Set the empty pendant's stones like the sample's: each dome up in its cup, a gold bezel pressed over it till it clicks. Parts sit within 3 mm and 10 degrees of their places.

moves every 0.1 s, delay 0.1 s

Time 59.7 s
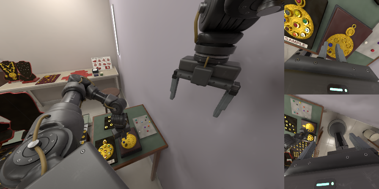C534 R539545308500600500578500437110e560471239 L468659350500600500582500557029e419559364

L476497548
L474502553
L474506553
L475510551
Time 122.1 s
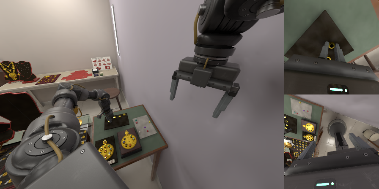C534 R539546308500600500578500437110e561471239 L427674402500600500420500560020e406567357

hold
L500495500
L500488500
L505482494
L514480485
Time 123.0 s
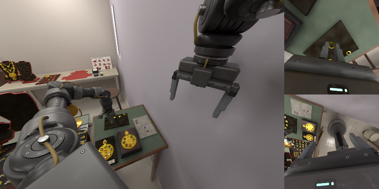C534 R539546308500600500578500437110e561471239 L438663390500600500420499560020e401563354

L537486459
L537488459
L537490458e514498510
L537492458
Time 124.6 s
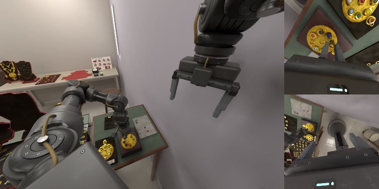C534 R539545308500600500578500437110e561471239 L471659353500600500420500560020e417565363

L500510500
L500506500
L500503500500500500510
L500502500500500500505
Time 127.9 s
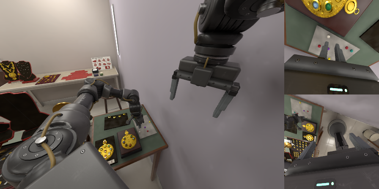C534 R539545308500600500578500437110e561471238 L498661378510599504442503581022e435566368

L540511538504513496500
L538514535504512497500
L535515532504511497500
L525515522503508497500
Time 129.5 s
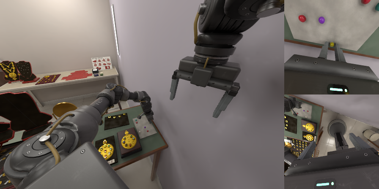C534 R539545308500600500578500437110e561471239 L521674399519598507465500594022e460575369

hold
hold
L500499500500500500478
hold
hold
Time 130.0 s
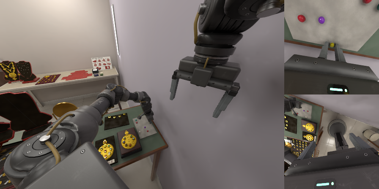C534 R539545308500600500578500437110e561471239 L521674399519598507465500594022e461575369

L500500500
L499499500
L498493499
L496485497
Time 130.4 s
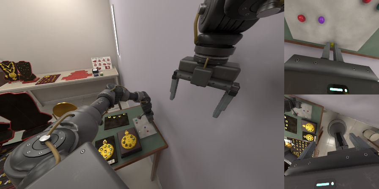C534 R539545308500600500578500437110e561471239 L521674399519598507465500594012e460575369

L489481491
L480482482
L472482475
L466482469e456486498
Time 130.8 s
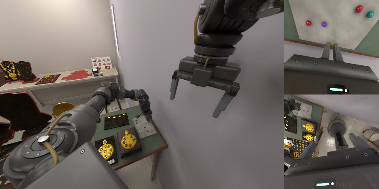C534 R539545308500600500578500437110e560471239 L516667396519598508465499594012e452571370

L463484466e456485496
L463486465e456489493
L463488465e458492491
L463490465
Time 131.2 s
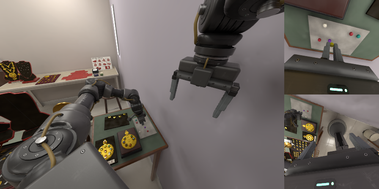C534 R539545308500600500578500437110e561471239 L502661382520598508465499593012e434566369

L463493464
L463495464
L465498466
L468502469
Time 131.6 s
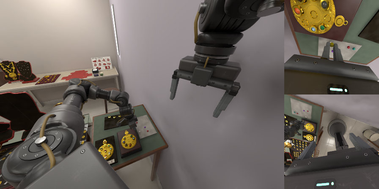C534 R539545308500600500578500437110e561471239 L486657368520598508465499594012e417564363

L477506477
L487507485
L495505493
hold
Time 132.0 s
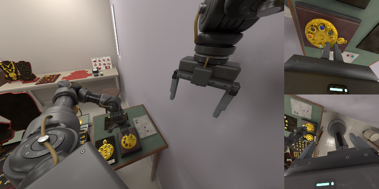C534 R539545308500600500578500437110e561471239 L477658358519598508465500594012e408565359

hold
hold
hold
L499505500
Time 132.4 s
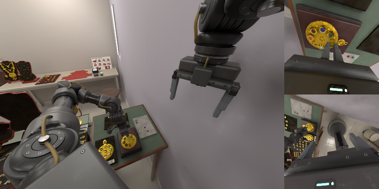C534 R539545308500600500578500437110e561471239 L476659357519598507465500594012e407565358

L500510500
L500510500
L501507500
L500505500
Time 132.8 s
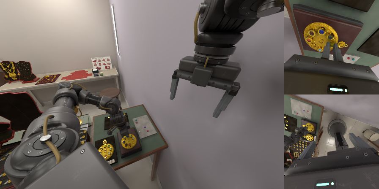C534 R539545308500600500578500437110e561471238 L476662358519598507465500594012e408566358

L500503500500500500510
L500502499500500500506
hold
L500500500
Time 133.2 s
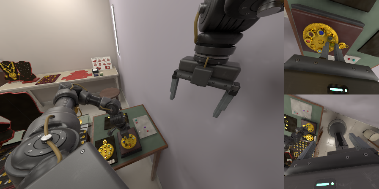C534 R539545308500600500578500437110e561471239 L476664357519598508465500593018e408567358

hold
hold
hold
L499493499
L496487501500500500511
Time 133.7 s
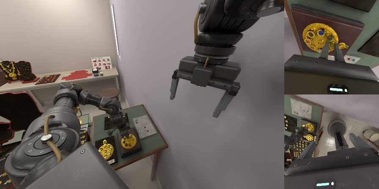C534 R539545308500600500578500437110e561471239 L476663357519598507465500594018e408567358

L491485511499500501500
L485488524499500503500
L481492538499500504500e495489498
L479498546498500504500
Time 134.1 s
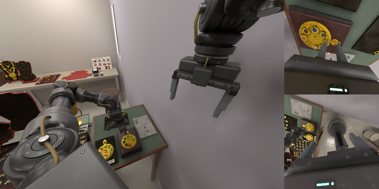C534 R539545308500600500578500437110e561471239 L471658364517598507465500594029e405564357

L478502550498500505500
L478505550498500505500
L478507549499500505500
L478510549499500505500
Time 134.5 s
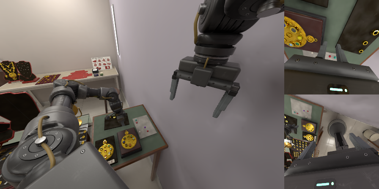C534 R539545308500600500578500437110e561471239 L462659385511599503465501594029e406562358

L479512549499500505500
L479514548499500505500e530506515
L480516545499500505500e535507516
L483516540499500504500
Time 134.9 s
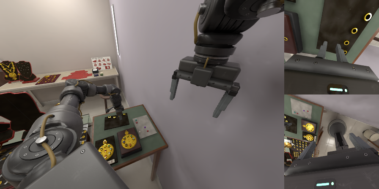C534 R539545308500600500578500437110e561471239 L453664405504600501465501594029e415564362

L488514529500500503500
L493511518500500503500
L496506508
hold
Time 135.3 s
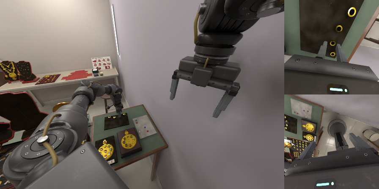C534 R539545308500600500578500437110e561471238 L449670416500600499465501594029e428568366

hold
hold
L501500500
L501504500
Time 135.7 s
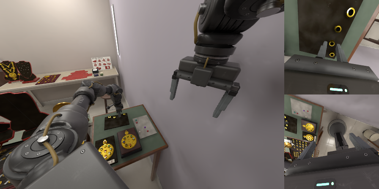C534 R539545308500600500578500437110e561471239 L449670416500600500465500594029e429569367

L500509500
L500511500
L501508500
L501504500
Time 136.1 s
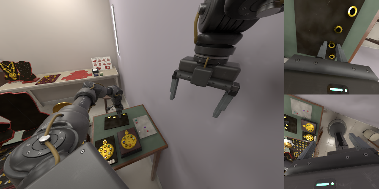C534 R539545308500600500578500437110e561471239 L449673416500600500465500594029e430571367

L500501500
hold
L500499500500500500471
L500499500
hold
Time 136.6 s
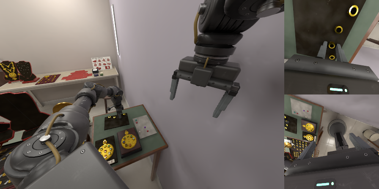C534 R539545308500600500578500437110e561471239 L449674416500600500465500594029e431572367

hold
L500499500
L500492500
L501485498
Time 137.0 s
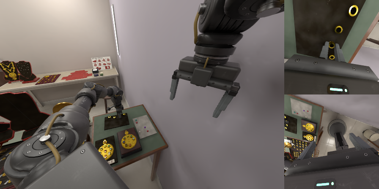C534 R539545308500600500578500437110e561471239 L449674416500600500465500594020e431571367

L506480488
L511480475
L516480463
L520480456
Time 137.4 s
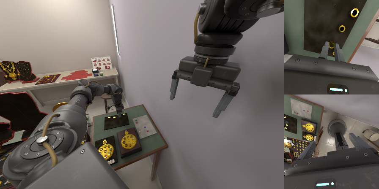C534 R539545308500600500578500437110e561471238 L451667411500600500465500594020e424566366

L523482452e481487493
L524485451
L524487450
L524489450
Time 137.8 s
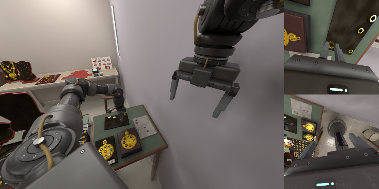C534 R539546308500600500578500437110e561471239 L460660393500600500465499594020e416562363

L523491450
L523494450
L523498452
L521502457
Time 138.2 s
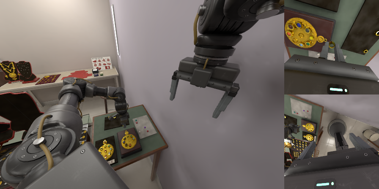C534 R539546308500600500578500437110e561472239 L469656372500600500465500594020e415562363

L515506468e515505506
L509507480e512502505
L505505491e506500503
Le502500501
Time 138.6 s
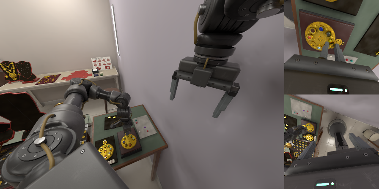C534 R539545308500600500578500437110e560471239 L475657358500600500465500594020e421563365

hold
hold
hold
L500507499
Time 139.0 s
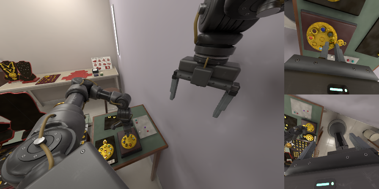C534 R539545308500600500578500437110e561471239 L476658358500600500465500594020e422563365

L500513499
L500514500
L500510500
L500506500
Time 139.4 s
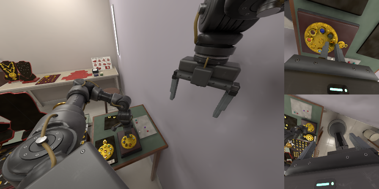C534 R539545308500600500578500437110e561471239 L476662358500600500465500594020e422565365

L500503500501500500510
L500502500500500500505
hold
hold
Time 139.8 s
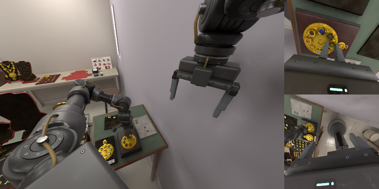C534 R539545308500600500578500437110e561471239 L476663358500600500465500594025e423566365

L500499500
L500494499
L500489499
L500490500
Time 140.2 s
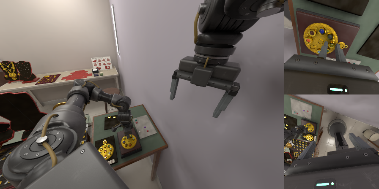C534 R539545308500600500578500437110e561471238 L476662357500600500465500594025e422566365

L500496500500500500488
hold
L500503500
L500505500
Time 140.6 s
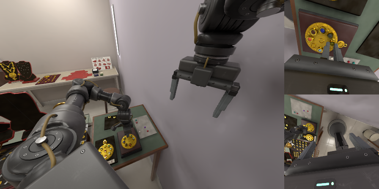C534 R539545308500600500578500437110e561471239 L476661358500600500465500594013e422565365

L500506499
L501507499
L501508500
L500512500
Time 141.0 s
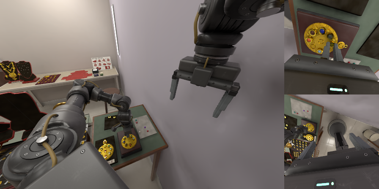C534 R539545308500600500578500437110e561471239 L476662358500600500465500594013e422566365

L500515500500500500500
L500515500
hold
hold
L500506500
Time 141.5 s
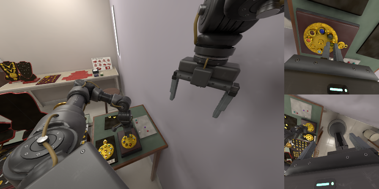C534 R539545308500600500578500437110e561472240 L476663359500600501465499594013e423567367

L500498499
L500491499
L501484501500500500509
L505482510500501500500
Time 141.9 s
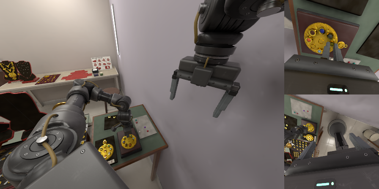C534 R539545307500600500578500437110e561471238 L476661357500600500465500594013e422566364

L509485521500503500500
L514490534500505500500
L517496543500506500500e516494506
L518502546500506500500e522497507
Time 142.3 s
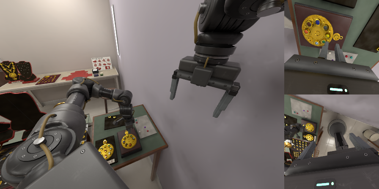C534 R539545308500600500578500437110e561471239 L479655366500600500468500595022e424563367

L517507545500506500500e525500507
L517512542501506500500e526504506
L515517539501505500500e529508506
L513524534501505500500
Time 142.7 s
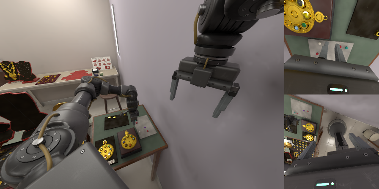C534 R539546308500600500578500437110e561471239 L486658384500600499477500597022e434563369

L511528528501505500500
L507524518500504500500
L503518509500503500500
L501509503
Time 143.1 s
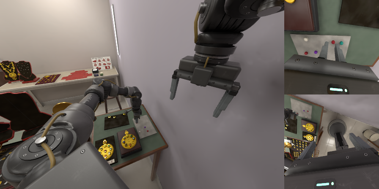C534 R539545308500600500578500437110e560471238 L491667396500600499483501599022e445568370

L500503500
hold
hold
hold
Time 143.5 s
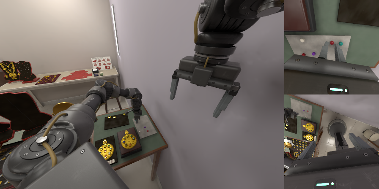C534 R539545308500600500578500437110e561471239 L491670397500600500485500599022e447569370

L500506500
L500512500
L500511500
L500506500
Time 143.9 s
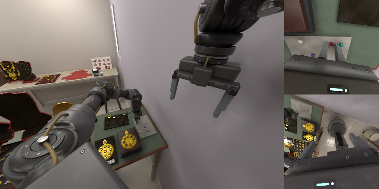C534 R539545308500600500578500437110e561471239 L491673397500600500485500599022e447571370

L500502500
L500501499
L501500499500500500478
hold
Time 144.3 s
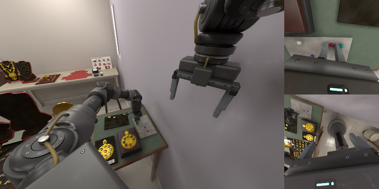C534 R539545308500600500578500437110e561471239 L491674397500600500485500599022e448572370

hold
L500500500
L500499500
L500492500
L499483499501501500500
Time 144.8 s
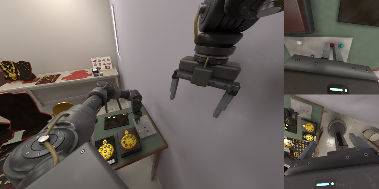C534 R539545308500600500578500437110e561471239 L491674397500600500485500599012e448572370

L496475494500507500500
L492471486500513500500
L486468475500517500500e471478498
L480471465500518500500e464479495
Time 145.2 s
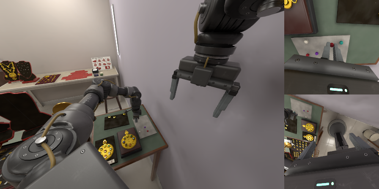C534 R539545308500600500578500437110e561471238 L490665394500600500494500600012e442566370

L476479458499517500500e462485492
L473489454499517500500e465492491
L475498456499517500500
L478506461499518501500
